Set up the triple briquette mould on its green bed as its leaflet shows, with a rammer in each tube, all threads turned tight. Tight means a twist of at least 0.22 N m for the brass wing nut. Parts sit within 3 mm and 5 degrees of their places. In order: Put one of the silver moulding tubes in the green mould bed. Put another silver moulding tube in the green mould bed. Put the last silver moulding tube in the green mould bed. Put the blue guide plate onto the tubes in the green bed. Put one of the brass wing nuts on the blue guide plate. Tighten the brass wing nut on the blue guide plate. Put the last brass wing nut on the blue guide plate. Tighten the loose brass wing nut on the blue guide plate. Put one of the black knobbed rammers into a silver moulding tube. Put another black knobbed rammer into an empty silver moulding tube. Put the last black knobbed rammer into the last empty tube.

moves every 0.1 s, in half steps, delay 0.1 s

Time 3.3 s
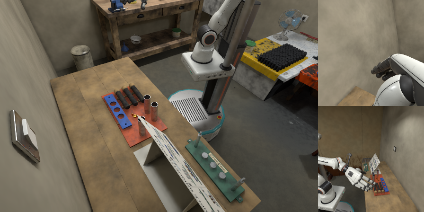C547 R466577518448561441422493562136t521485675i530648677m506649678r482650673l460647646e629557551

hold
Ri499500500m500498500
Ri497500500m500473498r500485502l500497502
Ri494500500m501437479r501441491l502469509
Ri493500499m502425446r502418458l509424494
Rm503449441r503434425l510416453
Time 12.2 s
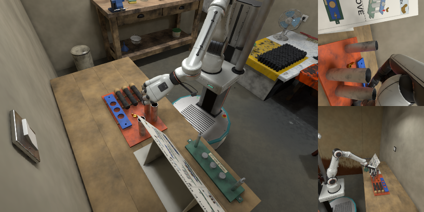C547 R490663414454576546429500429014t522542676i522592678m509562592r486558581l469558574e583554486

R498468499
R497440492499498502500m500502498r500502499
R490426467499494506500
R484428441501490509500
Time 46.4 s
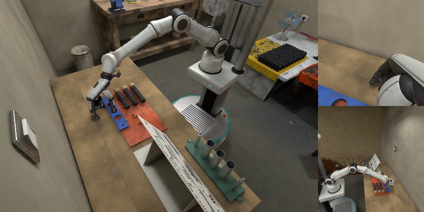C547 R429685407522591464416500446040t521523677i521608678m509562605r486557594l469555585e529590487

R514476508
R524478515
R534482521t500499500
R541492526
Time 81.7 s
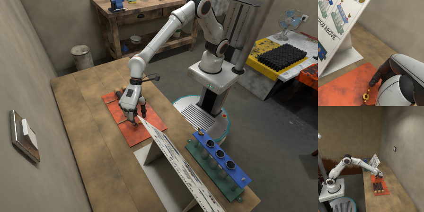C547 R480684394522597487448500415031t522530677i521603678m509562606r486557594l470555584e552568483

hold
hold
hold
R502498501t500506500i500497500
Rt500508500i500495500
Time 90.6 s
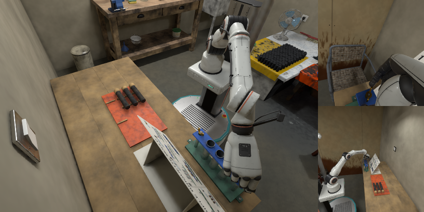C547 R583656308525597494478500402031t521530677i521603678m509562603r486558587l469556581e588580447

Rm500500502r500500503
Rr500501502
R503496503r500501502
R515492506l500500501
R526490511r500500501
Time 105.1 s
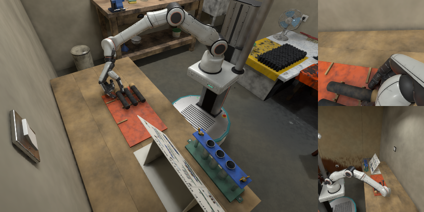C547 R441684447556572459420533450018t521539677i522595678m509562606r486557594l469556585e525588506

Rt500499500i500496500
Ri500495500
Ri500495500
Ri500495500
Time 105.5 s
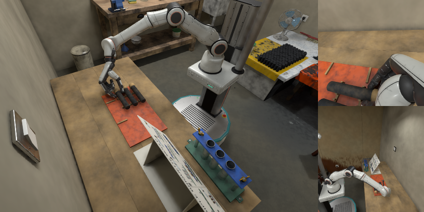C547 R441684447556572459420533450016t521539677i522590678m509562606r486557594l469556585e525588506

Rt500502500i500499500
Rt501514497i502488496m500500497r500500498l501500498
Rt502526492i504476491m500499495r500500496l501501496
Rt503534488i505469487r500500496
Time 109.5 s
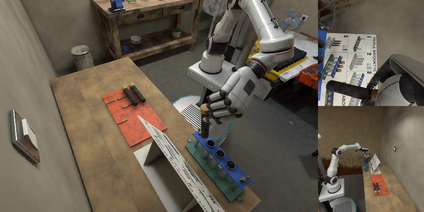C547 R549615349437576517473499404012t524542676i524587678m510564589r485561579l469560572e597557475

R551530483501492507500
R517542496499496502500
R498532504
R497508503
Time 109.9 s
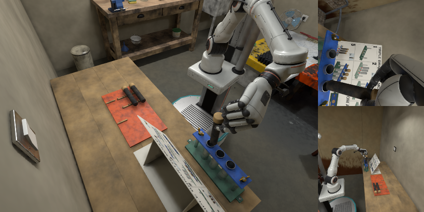C547 R558622345433573515478500402012t524542676i524587678m510564589r485561579l469560572e601558471

hold
hold
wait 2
R499496506
R499496508
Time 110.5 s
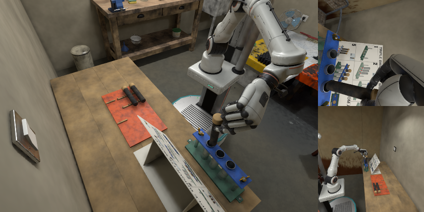C547 R558622345434573515478500402012t524542676i524587678m510564589r485561579l469560572e601558471

R497496507
hold
hold
R501498503
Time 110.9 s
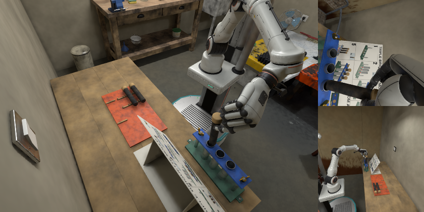C547 R558622346434573515478500402012t524542676i524587678m510564589r485561579l469560572e601558472

R501504503501500503500
R502508501502500505500
R502510501
R499506502
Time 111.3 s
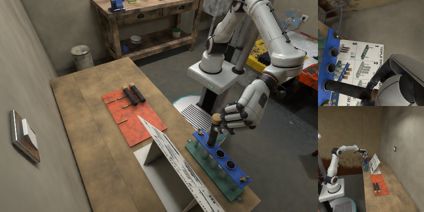C547 R558624345432572515478500402012t524542676i524587678m510564589r485561579l469560572e601558471

R498502506
R498502506501500503500
R506502502501500507500
R516504498502500512500
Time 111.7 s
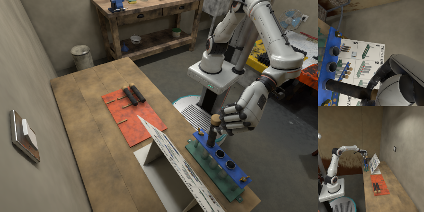C547 R557625346431570516478500402012t524542676i524587678m510564589r485561579l469560572e601559471

R519504497503500512500
R516504498502500512500
R508502501501500507500
hold
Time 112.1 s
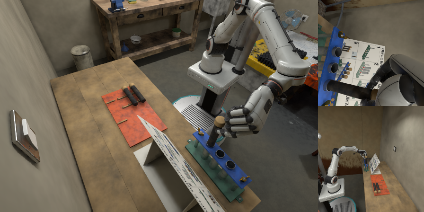C547 R561626345425564517478500402012t524542676i524587678m510564589r485561579l469560572e603560468

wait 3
R501498503
R501500503
hold
hold
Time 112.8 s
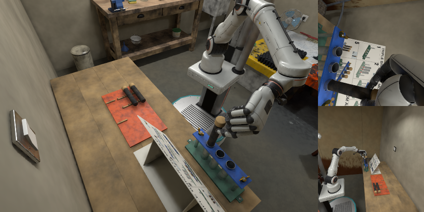C547 R561626345425564517478500402012t524542676i524587678m510564589r485561579l469560572e604560468

hold
R501520503499500502500
R504546502501500503500
R504568502501500503500
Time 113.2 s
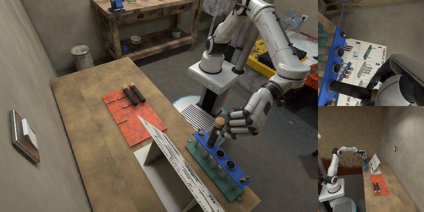C547 R561630345425564517478500402012t524542676i524587678m510564589r485561579l469560572e604561468

R501576503
R501574503
R501568503
R501548503
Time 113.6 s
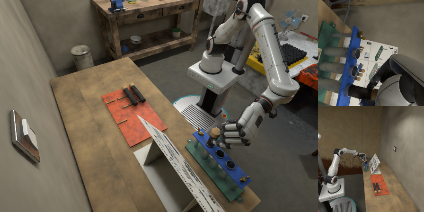C547 R561646345424563518478500403012t524542676i524587678m510564589r485561579l469560572e605564463

R500530504
R501512503
hold
hold
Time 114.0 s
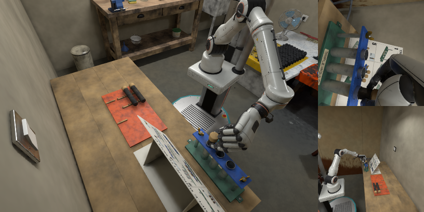C547 R561652344424563517478500402012t523542676i524587678m510564589r485561579l469560572e605566461

hold
Rt502517496i501484495
R498500504t501500500i500499500
Rt500499500i500501500
Rt501499500i501501500
Rt500499500i500501500
Rt500498500i500502500
Rt499494500i499507500m500498506r500498505l501498504
Rt499496500i499507500m500497510l500499505
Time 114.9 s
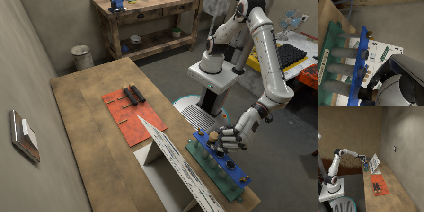C547 R561652344424563517478500402018t523538677i523591678m510564589r485561580l469560572e605566461

Rt499499500i498504500m499498511r500497509l502496506
R503494503t499500500i499502500m499500509r500499506l501498506
R520478498t499499500i499502500m500500503r500501505l500500504
R537456494m500500503r500500503l500500504
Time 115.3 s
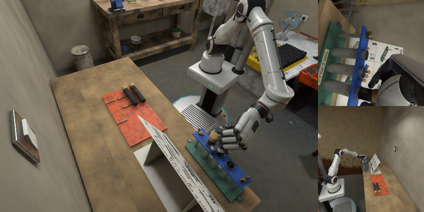C547 R562651345424563518478500403023t522535677i522598678m509561602r486558589l469556580e605566461

R530436500498504495500m500501503r500499504
R507428514497512488500r500499502
R469432532494516478500r500499502l501499502
R438450547494520473500
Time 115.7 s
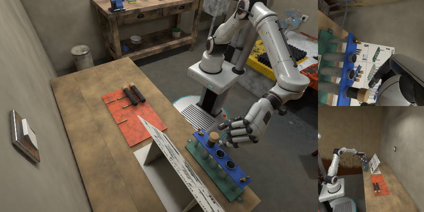C547 R566638346429568520473500404025t521534677i522599678m509562605r486558593l469556584e606563464

R419464557496522470500
R418476558496520470500
R417488562494520469500
R415498566495520467500
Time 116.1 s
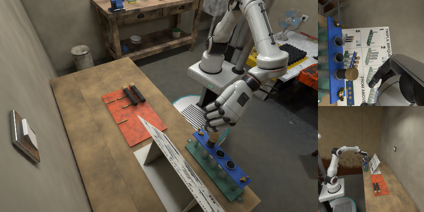C547 R550633358450583526459504409025t521534677i522599678m509562605r486557594l470555585e598557473

R417508567496518470500
R415514570496518470500
R416518573494520469500
R414520574493520471500
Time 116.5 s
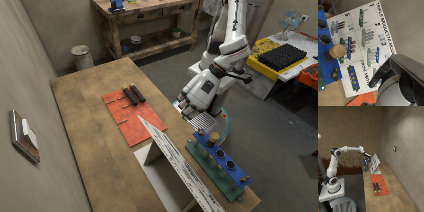C547 R533636372475593528449512415025t521534677i522599678m509562605r486557594l470555585e591554482

R416520575492520473500
R417518576492520473500
R418516574491520475500
R417518576491522476500
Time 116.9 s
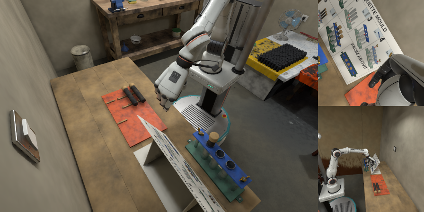C547 R516641388500597524440520422025t521534677i522599678m509562605r486557594l470555585e585553488

R421518577491520476500
R420516581491520476500
R420518579490520478500
R422520580487520479500
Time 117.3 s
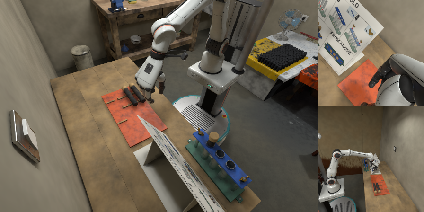C547 R499645404521596515433526431025t521534677i522599678m509562605r486557594l470555585e577553492

R423524582487520479500
R425524583486520481500
R428526582485520480500
R425526583483520479500
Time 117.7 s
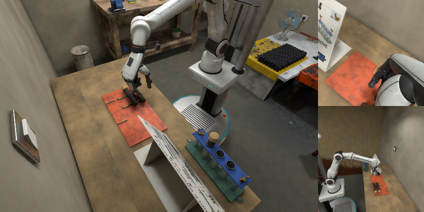C547 R483651421538592501428530438025t521534677i522599678m509562605r486557594l470555585e567556495

R428526582482520481500
R427528584482520481500
R429526585479522482500
R430530583477522482500
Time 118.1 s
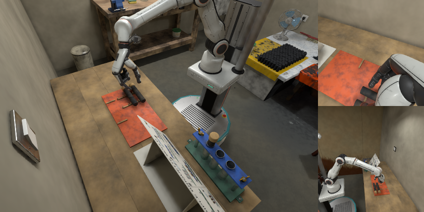C547 R467656438551584481424533444025t521534677i522599678m509562605r486557594l470555585e554561500

R434538583477520483500
R442548573480518487500
R465554546486512492500
R488558519
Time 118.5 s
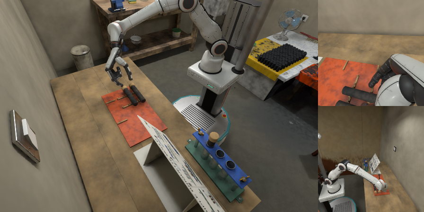C547 R454665454556573461421534450025t521534677i522599678m509562605r486557594l470555585e540571508

R502540501
R504512500501502503500
R504498500
hold
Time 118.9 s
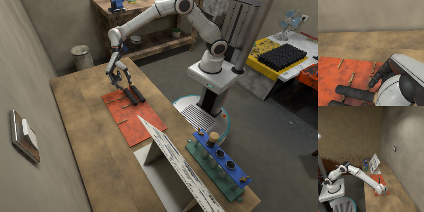C547 R453672454556572459420534450025t521534677i522599678m509562605r486557594l470555585e536575509

hold
hold
R503498499
R503496497
R503496497
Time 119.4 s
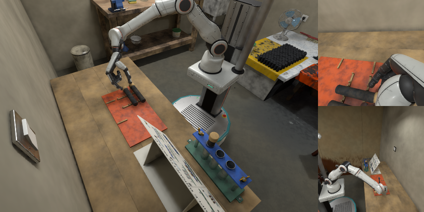C547 R453672454556572459420534451025t521534677i522599678m509562605r486557594l470555585e536574509

hold
hold
R499518497
R497538497
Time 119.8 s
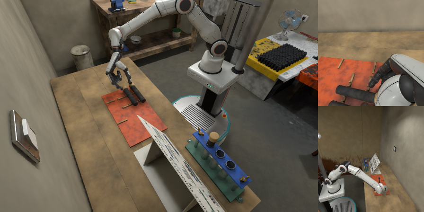C547 R453672454556572459420534451025t521534677i522599678m509562605r486557594l470555585e536574509

R497542497
R500534500500500500500
R502530501
R502526501
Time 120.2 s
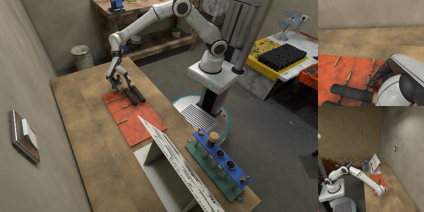C547 R452680453556572459420534450025t521534677i522599678m509562605r486557594l470555585e533578509

R502514501
hold
hold
R506500502t500505500i499495500
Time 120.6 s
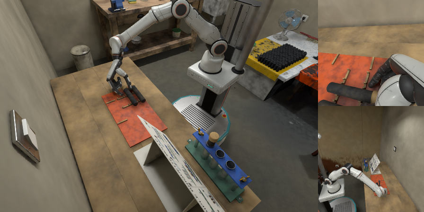C547 R452684453556572459420534450025t521534677i522598678m509562605r486557594l470555585e531579509

R507500503
Rt500505500i500494500
R504498502t500504500i500494500
Rt500504500i501494500
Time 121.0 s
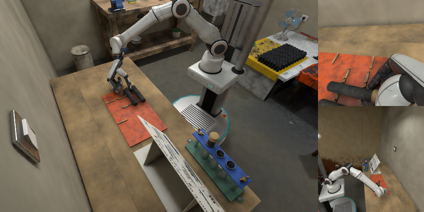C547 R453684453556572459420534450017t521539677i521593678m509562605r486557594l470555585e532579509

Rt500499500i501494500
Rt500506498i501493498l500501499
Rt501519495i502482494m500500496r500501496l500501497
R503492499t503531490i505472489r500500496l501501496
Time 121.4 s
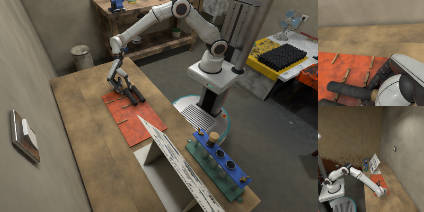C547 R453684454556572459420534451014t522540677i522588679m509562605r486557594l470555585e532579509

R502468501t503534488i505469487m500500495r500500496l501501496
R503442499t503534488i505468487m500500495r500500496l501501496
R508426491501498503500m500500496r500500496l501501497
R517424477505494504500m500500496r500501496l500501497
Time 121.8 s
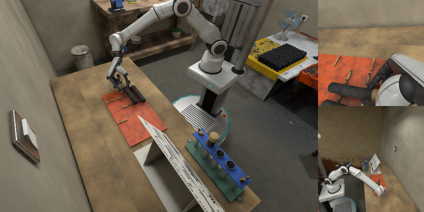C547 R453678453555572459420534451011t521543676i522588678m509563599r486557588l470557579e534576509

R532432451512488507500m500500496r500501496l500501497
R548442425517484512500
R559452412517482516500t504533489m500500496r500501496l500501497
R562456411516482518500
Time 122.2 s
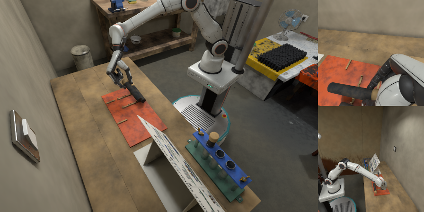C547 R459664444553579469421533448011t521543676i522588678m509563594r486558584l470558576e544568504

R560458415516482518500m500501496r499501497l500501498
R563458414514482517500
R563458414514482519500m500501498r499502499
R562460416512482518500
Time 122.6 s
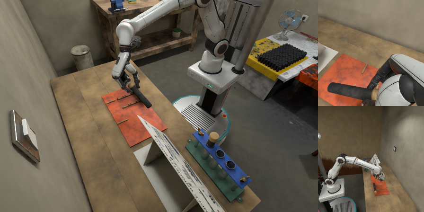C547 R472655425545588486425529441012t521543676i522588678m510564590r486559580l469559573e557560497

R563458414509482519500
R563460414509484519500
R563462418509484519500
R565462419508484521500
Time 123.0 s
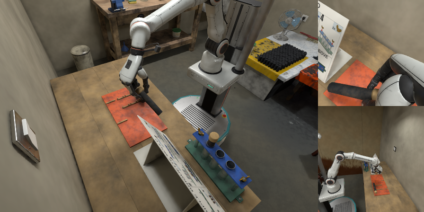C547 R485647407532595500429524434012t521543676i522588678m510564589r485560580l469559573e567557491

R569460416506482522500
R567462420506482522500
R569466421506482522500
R570466423505484524500
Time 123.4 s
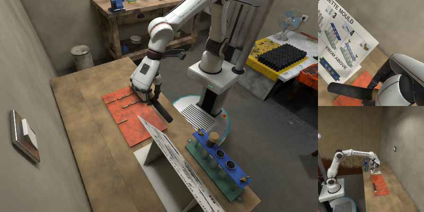C547 R499639389514599509434517426012t521543676i522588678m510564589r485560580l469559573e575555487

R572464420503484523500
R572464420502484525500
R569468421502484525500
R571468422502484527500
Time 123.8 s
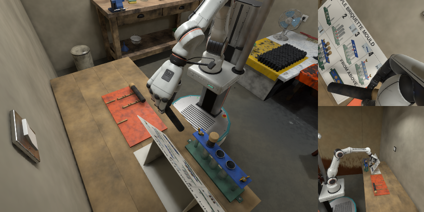C547 R513632371495599514441508419012t521543676i522588678m510564589r485560580l469559573e581555482

R568468423500486526500
R570468423500486526500
R573470427502484527500
R578470431503484528500
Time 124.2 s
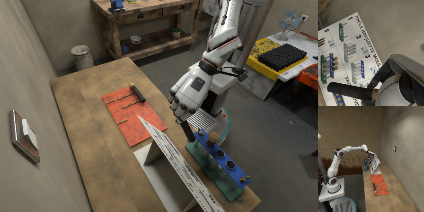C547 R527625353473595514450498414012t521543676i522588678m510564589r485560580l469559573e587558474

R585468439505482528500
R592468448508480527500t505533488r500501499
R595470460510480526500
R598476470513480525500
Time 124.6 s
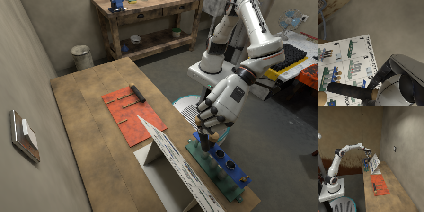C547 R545618339452587513463493407012t522543676i522588678m510564589r485560580l469559573e594562466

R591492480516482524500
R581508489515484522500
R546530498508490512500
R516542503503496503500
